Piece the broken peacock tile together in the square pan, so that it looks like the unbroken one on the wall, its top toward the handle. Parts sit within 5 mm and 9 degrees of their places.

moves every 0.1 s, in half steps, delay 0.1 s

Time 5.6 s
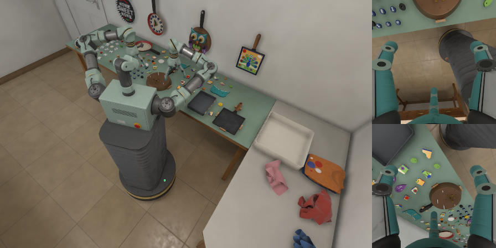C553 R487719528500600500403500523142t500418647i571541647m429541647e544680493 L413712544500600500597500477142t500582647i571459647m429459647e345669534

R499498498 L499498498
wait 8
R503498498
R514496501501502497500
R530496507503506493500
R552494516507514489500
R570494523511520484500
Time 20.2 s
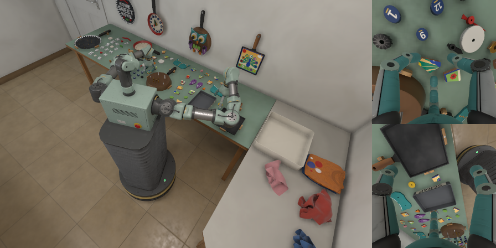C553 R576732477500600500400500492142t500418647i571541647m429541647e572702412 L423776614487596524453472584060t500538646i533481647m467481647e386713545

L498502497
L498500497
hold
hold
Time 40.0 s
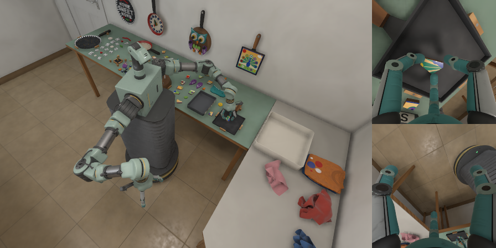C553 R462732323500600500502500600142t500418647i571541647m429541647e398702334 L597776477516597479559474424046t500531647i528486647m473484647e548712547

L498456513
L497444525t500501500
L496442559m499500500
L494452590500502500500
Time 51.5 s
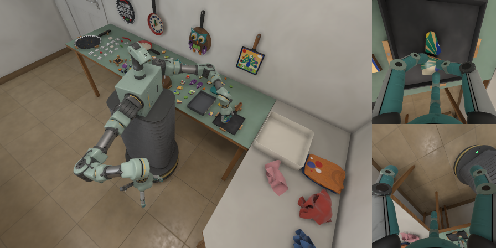C553 R462732323500600500502500600142t500418647i571541647m429541647e398702334 L590772470527596498596473496026t500512642i524493646m476492646e550714538

L497504507
L498506501
L498508501
L499508503
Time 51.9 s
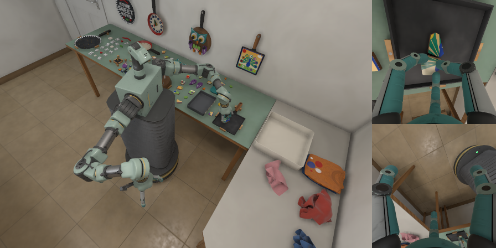C553 R462732323500600500502500600142t500418647i571541647m429541647e398702334 L589774471526596496596474500026t500512642i524493646m476492646e549715539

L500508504
L500506504
L500504504
L500502504
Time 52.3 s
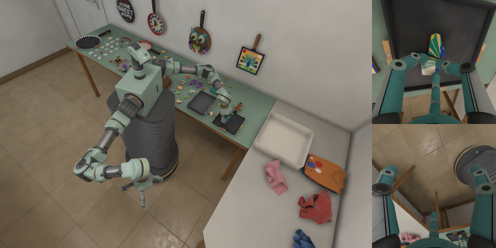C553 R462732323500600500502500600142t500418647i571541647m429541647e398702334 L590775471526596497597474500026t500512642i524493646m476492646e549717539

hold
L499498503
hold
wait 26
L501498502t500501500i485505494m514504494
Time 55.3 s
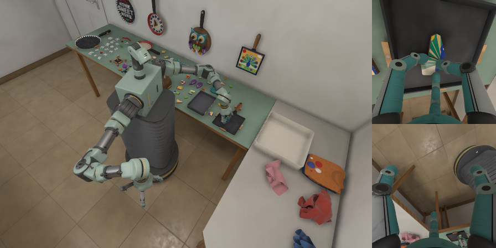C553 R462732323500600500502500600142t500418647i571541647m429541647e398702334 L590776471526596497596474500026t500512642i524493646m476492646e549717539

L504498502t500505502i490502496m510502496
Lt500513504i498497499m502497499
L501496502t500517504i504493500m496494500
L501496502t500514503i505493501m496493501
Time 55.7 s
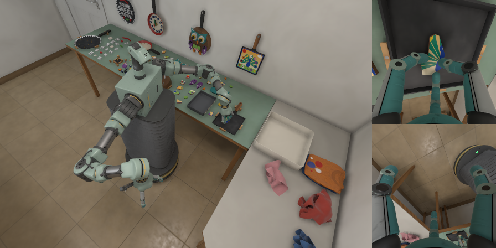C553 R462732323500600500502500600142t500418647i571541647m429541647e398702334 L590776471526596497597474500033t500521645i525492646m475491646e549717539

L501494502t500508501i504492501m496493501
L499486503i501495501m499496501
L497474502i499498500m500499500
L498452504501504502500
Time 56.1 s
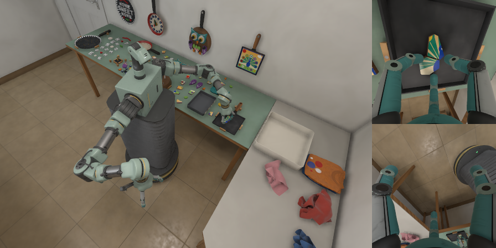C553 R462732323500600500502500600142t500418647i571541647m429541647e398702334 L591775471526596497596474500048t500532647i528484647m472483647e549716539

L495434508501510502500t500496500i496502500m504502500
L489414521502520503500t500497499i496502499m504502499
L478404541503528505500t500494498i492505497m508505497
L458412574504538507500t500499500i499501500m501501500
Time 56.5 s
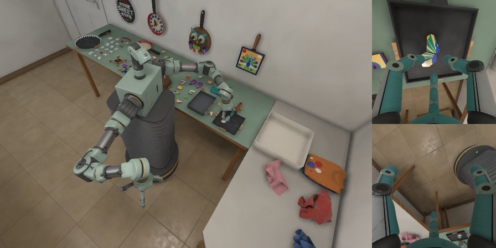C553 R462732323500600500502500600142t500418647i571541647m429541647e398702334 L590763473525597496597475492041t500529646i525486646m475485646e550710540

L442434605506546506500t500496500i495503499m505503499
L428464628506550506500t500501501i502499501m498499501
L424484637504552507500t500498499i496502499m503502499
L422496641504552507500t500502501i503498501m498499501
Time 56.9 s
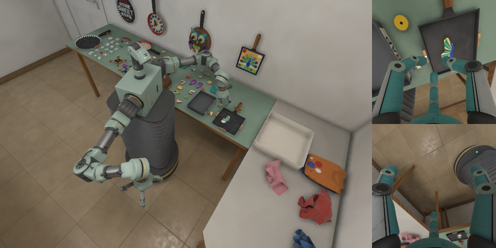C553 R462732323500600500502500600142t500418647i571541647m429541647e398702334 L579752491520598492591479465035t500526646i521488646m478487645e545701558

L422500641503552505500t500501501i502499501m498499501
L421500639501552506500
L421498639500552504500
L421498639500552504500
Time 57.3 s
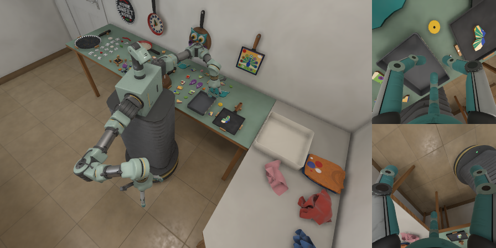C553 R462732323500600500502500600142t500418647i571541647m429541647e398702334 L565752516514598488575482437038t500527647i523487646m477487646e530700584

L421498639500552504500
L421498639500552504500
L421498639499552503500
L422498638497552502500
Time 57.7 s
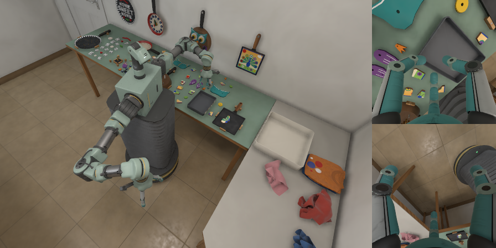C553 R462732323500600500502500600142t500418647i571541647m429541647e398702334 L548752544507599484548483414038t500527647i523487646m476487646e499701607

L421498636497552502500
L421498639496552500500e362504539
L421498639496552500500e367502527
L421500639495552499500
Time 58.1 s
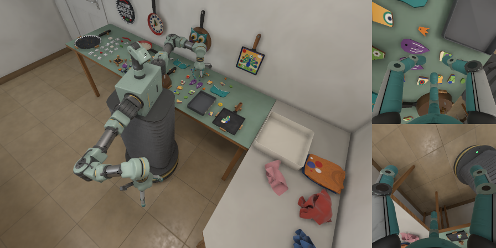C553 R462732323500600500502500600142t500418647i571541647m429541647e398702334 L536752566501598481523481405038t500527647i523487646m476487646e479701614

L423504635495552499500
L427520626495552499500
L436538611495552499500e433482498
L454560582493548500500e464496498
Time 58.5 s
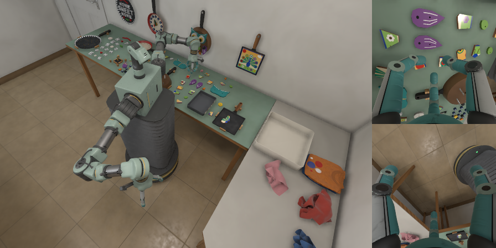C553 R461732324500600500502500600142t500418647i571541647m429541647e398702334 L522754590495597477492477403038t500527647i523487646m476487646e457699616

L471574553493542497500e486508499
L485570525495532499500e503510501
L493556511496522498500e510512501
L498530504
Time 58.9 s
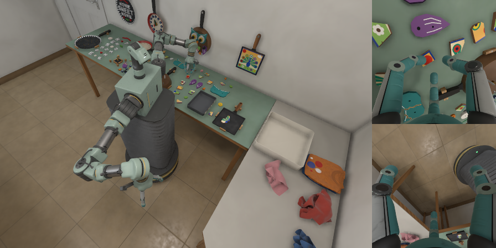C553 R462732324500600500502500600142t500418647i571541647m429541647e398702334 L517767599490596474469473409038t500527647i523487646m476487646e453699615

hold
L497500499
hold
hold
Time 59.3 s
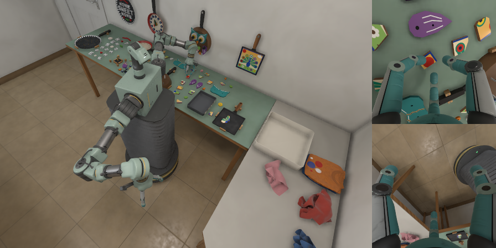C553 R462732323500600500502500600142t500418647i571541647m429541647e398702334 L517770599490596474466473410038t500527647i523487646m476487646e453700615

hold
hold
L499498498
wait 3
L498508501
L498518501
L497526499
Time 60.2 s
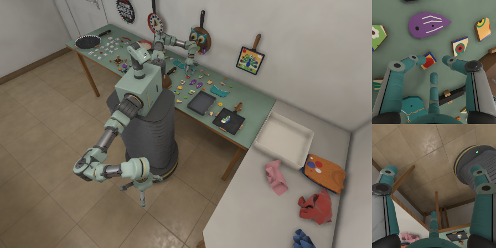C553 R462732323500600500502500600142t500418647i571541647m429541647e398702334 L517770598490596474466473410038t500527647i523487646m476487646e454700615

L497530499
L497528499
L498524501t500495500i497502500m503502500
L498514501t500487500i490506500m510506500
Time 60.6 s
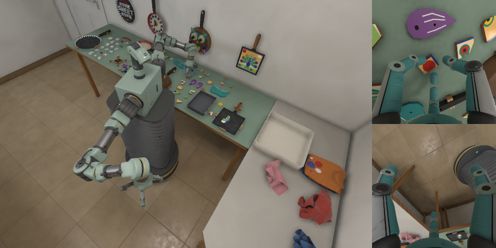C553 R462732324500600500502500600142t500418647i571541647m429541647e398702334 L517775598490596474466473410038t500527647i523487646m476487646e454702615

L498508501i490506500
Lt500494500i495502500m506503500
Lt500499499i496500498m504500498
Lt500497498i491502496m508502496
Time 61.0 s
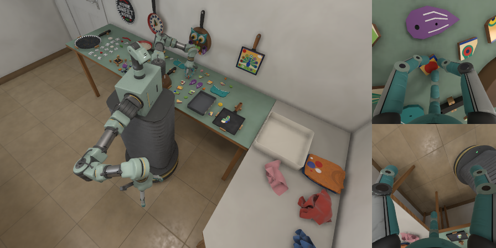C553 R461732323500600500502500600142t500418647i571541647m429541647e398702334 L517777598490596474466473410022t500516647i519492648m480492648e455702615

Lt500493496i486505493m513505493
Lt500492495i484506492m516506492
Lt500494497m516505493
Lt500498499
